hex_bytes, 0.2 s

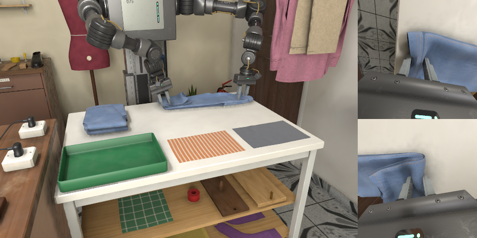R -80 474 1275, 23 97 7, -93 24 -29, 26. L 326 478 1353, -10 99 -4, -95 -11 -30, 31. Base. Camera 1313, -1 41 91, 100 2 0

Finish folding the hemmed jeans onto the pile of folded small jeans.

7FF7E9809838801800CA78018208027C87FB7FFBFF800800800
